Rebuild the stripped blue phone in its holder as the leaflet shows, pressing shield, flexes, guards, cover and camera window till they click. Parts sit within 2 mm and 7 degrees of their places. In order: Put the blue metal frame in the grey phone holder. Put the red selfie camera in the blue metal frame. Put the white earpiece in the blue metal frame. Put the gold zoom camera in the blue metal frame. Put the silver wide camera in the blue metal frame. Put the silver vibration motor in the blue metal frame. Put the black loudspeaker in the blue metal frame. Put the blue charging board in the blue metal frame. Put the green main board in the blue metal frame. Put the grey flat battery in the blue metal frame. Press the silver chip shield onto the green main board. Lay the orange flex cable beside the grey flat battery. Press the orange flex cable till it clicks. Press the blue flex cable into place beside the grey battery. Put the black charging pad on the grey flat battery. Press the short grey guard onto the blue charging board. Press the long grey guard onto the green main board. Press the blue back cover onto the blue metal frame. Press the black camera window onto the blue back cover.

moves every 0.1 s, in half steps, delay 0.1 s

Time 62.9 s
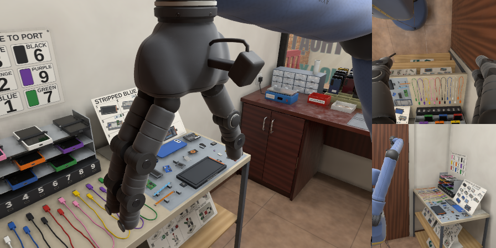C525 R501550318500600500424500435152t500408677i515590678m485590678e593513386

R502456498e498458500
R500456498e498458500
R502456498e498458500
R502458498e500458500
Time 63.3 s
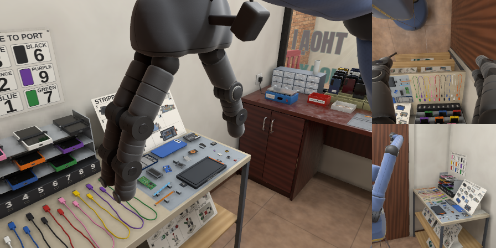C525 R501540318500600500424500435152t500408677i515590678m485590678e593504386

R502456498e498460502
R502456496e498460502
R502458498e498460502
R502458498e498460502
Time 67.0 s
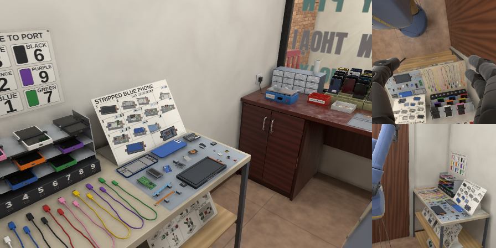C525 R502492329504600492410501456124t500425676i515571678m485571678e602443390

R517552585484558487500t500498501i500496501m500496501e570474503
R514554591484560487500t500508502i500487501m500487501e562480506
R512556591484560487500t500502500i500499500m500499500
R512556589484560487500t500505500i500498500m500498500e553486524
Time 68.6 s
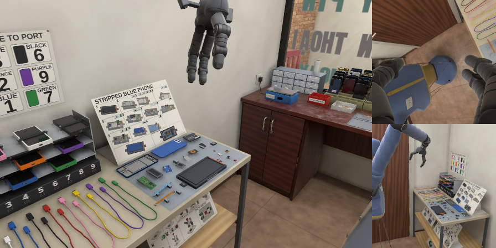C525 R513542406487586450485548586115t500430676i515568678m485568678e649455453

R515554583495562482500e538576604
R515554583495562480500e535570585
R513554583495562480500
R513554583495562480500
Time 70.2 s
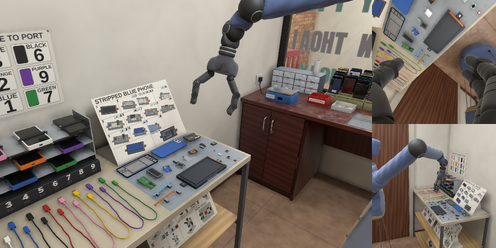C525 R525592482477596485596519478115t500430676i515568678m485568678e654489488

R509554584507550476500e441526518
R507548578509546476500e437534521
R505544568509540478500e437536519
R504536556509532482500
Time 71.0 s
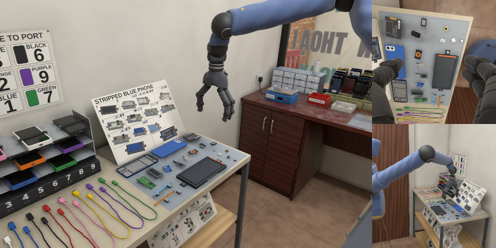C525 R528610509499600499574500433115t500430676i515568678m485568678e636497493

hold
hold
hold
hold
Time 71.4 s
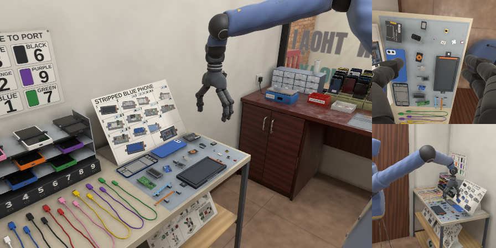C525 R528610510500600500573500432115t500430676i515568678m485568678e635497493

hold
R496496494
R496494492
hold
hold
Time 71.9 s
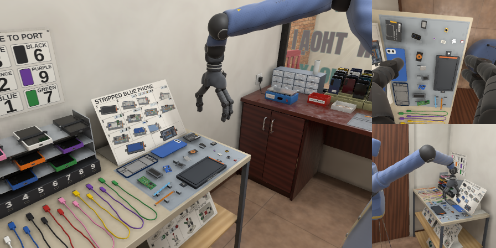C525 R528610509500600500573500432115t500430676i515568678m485568678e634497492

R500498498
Rt500505500i500496500m500496500
R490500494t500514500i500488500m500488500
R474504489i500487500m500487500
R453512482i500487500m500487500
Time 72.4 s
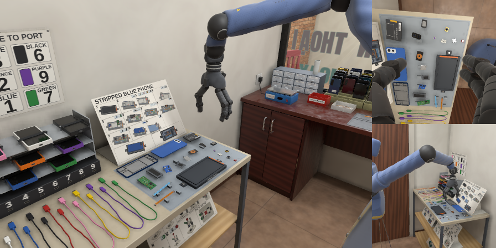C525 R525611508500600500573500432095t500441676i515559678m485559678e632497492

R433518477i500488500m500488500
R419526473t500503500i500488500m500488500e416518491
R413532470t500505500i500489500m500489500
R411536468t500508500i500495500m500495500
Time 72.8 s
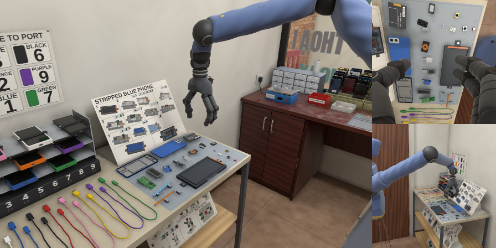C525 R509616503501600500573499432076t500446676i515545678m485545678e615500490

R413540470t500512500i500496500m500496500
R413542470t500506500i500495500m500495500
R411546470t500501500i500498500m500498500
R411548470t500504500i500497500m500497500e407544476
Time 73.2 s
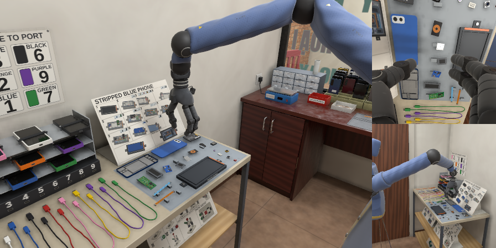C525 R490626497501600499573499432063t500455676i515540678m485540678e596508487

R413550470502502500500t500515497i500490498m500490498e407544470
R413548468t500501500i500499500m500499500e409548470
R413548468t500498501i500503501m500503501e409554468
R411546470i500506501m500506501e411556462
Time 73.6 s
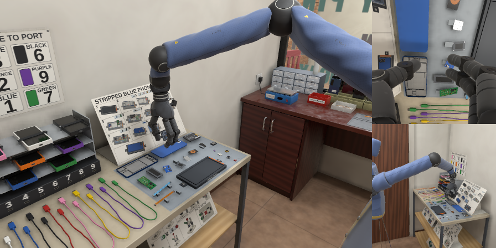C525 R471637491502600499573498431056t500459676i515537678m485537678e576517479

R413544470500500502500e412556456
R417538473
R425534475i500501500m500501500
R447528482
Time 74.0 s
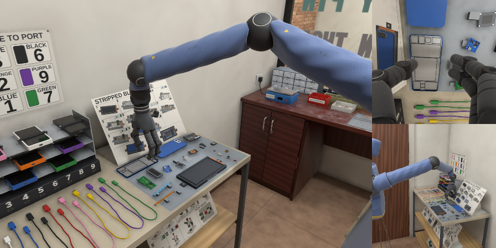C525 R453646485502600498573498431061t500457677i515540678m485540678e559528469

R467524487
R486514493
R496510496
hold
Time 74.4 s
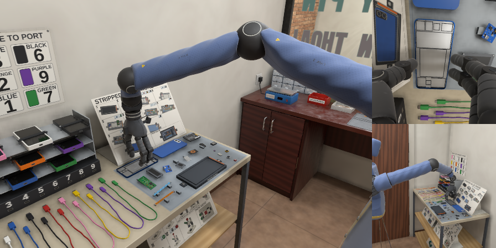C525 R449651484501600499573499431061t500457677i515540678m485540678e555532467

hold
hold
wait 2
R502498498
hold
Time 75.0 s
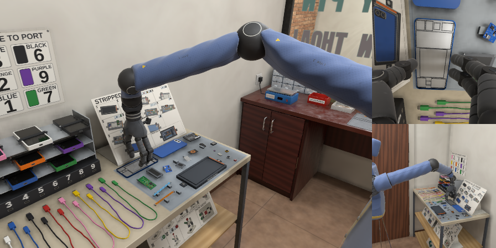C525 R449651484501600499573499431061t500457677i515540678m485540678e555532467

hold
hold
R500506496
R498514494500498500500
R498516494
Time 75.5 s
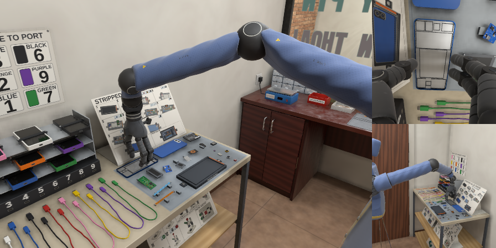C525 R449652484501600499573499432061t500457677i515541678m485540678e555533468

R500512496
R500508496
R500506496
hold
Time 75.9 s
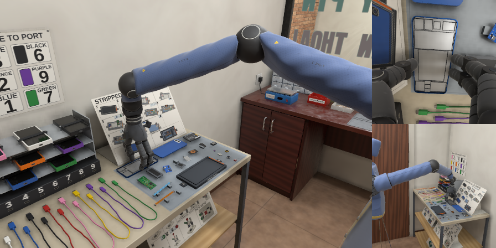C525 R449655483501600499573499432061t500457677i515541678m485540678e555534468

R502502496
hold
hold
Rt500501500
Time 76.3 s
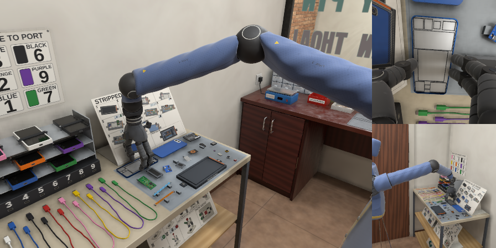C525 R449655483500600499573499432061t500457677i515541678m485540678e555534468

hold
Rt500505500i500496500m500496500
R500500498i500495500m500495500
Rt500505500i500495500m500495500
Rt500501500i500499500m500499500
Rt500504499i500497499m500497499
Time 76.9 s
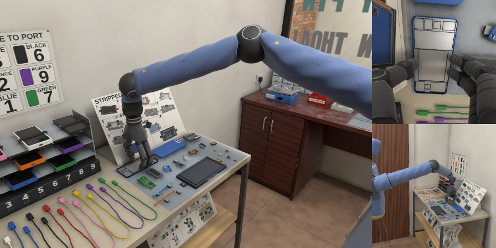C525 R449655483500600499573499432054t500461677i515537678m485537678e555534468

Rt500507498i500495499m500495499
Rt500508498i500494499m500494499
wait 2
R502496496
R504488496
R514478495
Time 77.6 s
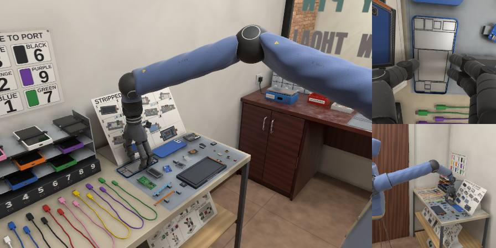C525 R449655483501600499573499432054t500461676i515538678m485537678e555534468

R528468493
R555466488
R579472483
R593482480
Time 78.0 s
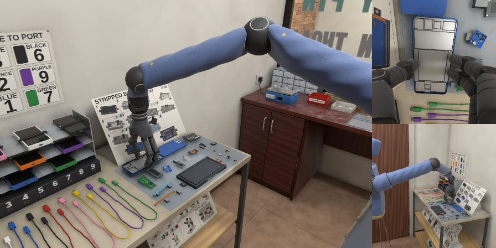C525 R460649481500600500573500432054t500461676i515538678m485537678e566527475

R599490480e580472551
R601496478e580476547
R601496478
R601498478
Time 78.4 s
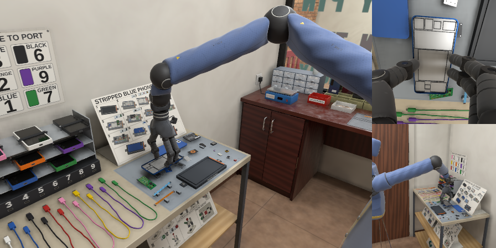C525 R481648477500600500573500432054t500461676i515538678m485537678e584520486

R601498480500500500500
R599498478
R599500478e575492531
R593504480e569492527
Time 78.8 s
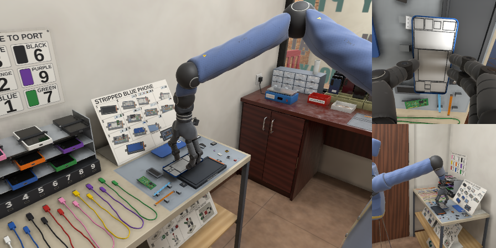C525 R503648474499600501573501432054t500461676i515538678m485537678e603517494

R583504481
R561504484
R536504489
R514502495
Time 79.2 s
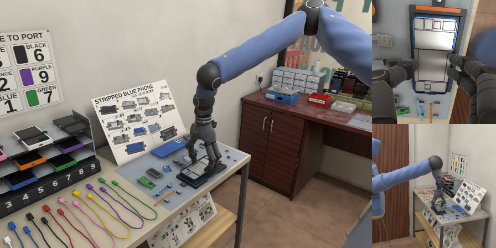C525 R516649471499600500573501432054t500461676i515538678m485537678e613517498

hold
hold
hold
R500502500
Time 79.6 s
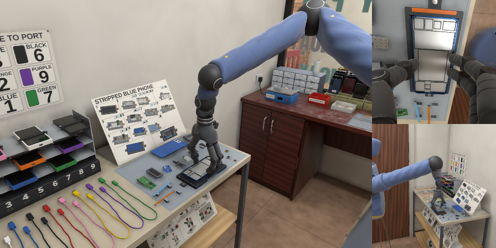C525 R517650471500600500573500432054t500461676i515538678m485537678e613517498

R498508502
R498510500
R498508498
R500504498
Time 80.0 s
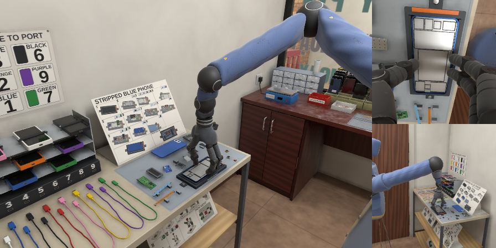C525 R517652472500600500573500432054t500461676i515537678m485537678e612518499

R500502498
R500502498500500500500
R500504498
hold
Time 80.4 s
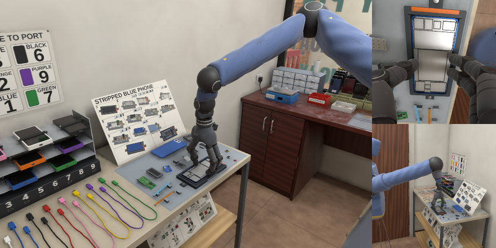C525 R517652472500600499573499432054t500461676i515537678m485537678e612519499

hold
R500502498t500507499i500495499m500495499
R500498498t500503500i500498500m500498500
Rt500498500i500502500m500502500
Rt500497500i500504500m500504500
R500496498t500496500m500504500
R500494498t500496500i500504500m500504500
R500492496i500501500m500501500
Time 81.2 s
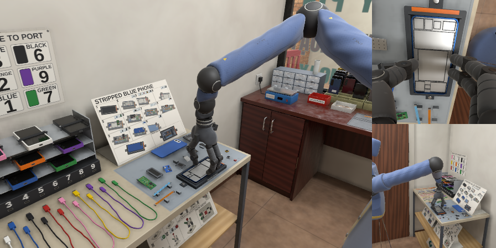C525 R517652472500600499573500432060t500458676i515541678m485540678e612518499

R500488496t500499500
R500484498
R500480498t500501500
R500482498
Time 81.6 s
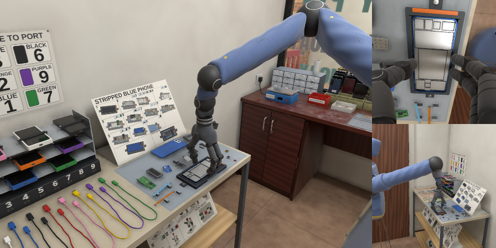C525 R517650472500600500573500432062t500457676i515541678m485541678e613517498

R498484496
R498490496
R500494498
hold
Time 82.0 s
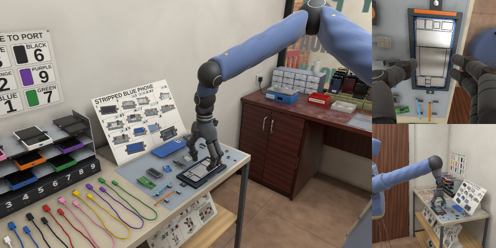C525 R516647471500600500573500432061t500458676i515541678m485541678e614516498

hold
hold
Rt500493503i500507502m500507502
Rt500480505i500523504m500523504
Rt500460503i500533503m500533503
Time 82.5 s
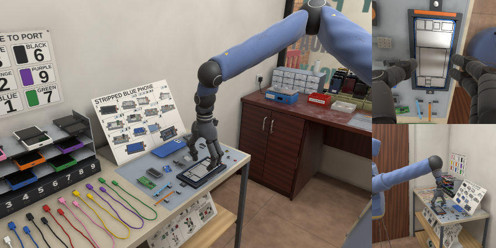C525 R517647472500600500573500432069t500454678i515545679m485545679e614516498

Rt500459498i500540498m500540498
Rt500473495i500528496m500528496
Rt500487495i500516496m500516496
Rt500495498
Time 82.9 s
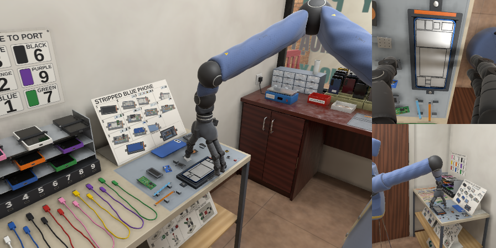C525 R517647472500600500573500432152t500411678i515587679m485587679e614516498

Rt500498499
Rt500505500i500496500m500496500
R502498498500502500500t500513500i500488500m500488500e500500498
R504498500500506500500t500512500i500488500m500488500
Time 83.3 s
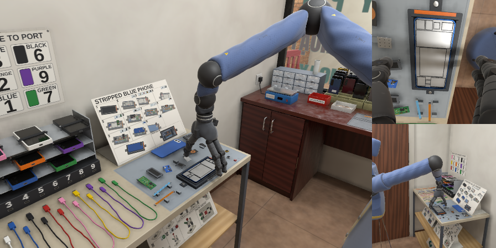C525 R517647472500600499573500432152t500411677i515587678m485587678e614516498

R508496502500510500500t500510500i500489500m500489500
R512496504500514500500t500507500i500489500m500489500
R516498505500518500500t500506500i500489500m500489500
R516498505500518500500t500506500i500489500m500489500
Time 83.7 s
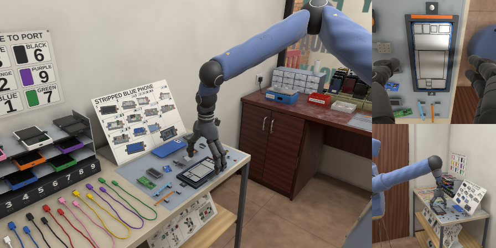C525 R519647473500600499567500426124t500425677i515571678m485571678e617516499

R516498507500518500500t500506500i500489500m500489500
R516498507502518500500t500507500i500489500m500489500
R518498505502518500500t500508500i500489500m500489500
R516496505500518500500t500509500i500488500m500489500
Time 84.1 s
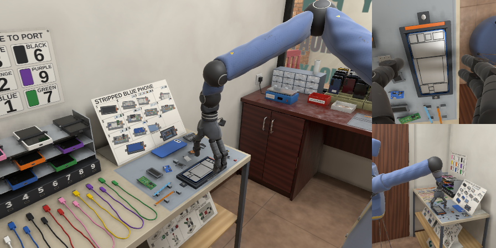C525 R522647475500600500556500417103t500433677i515558678m485558678e621517501

R516498507500518498500t500509500i500488497m500489497
R516498507500518498500t500509500i500488492m500488492
R516498505500518500500t500509499i500488485m500488486e516504507
R516498505500518500500t500509500i500488485m500488485e518502507
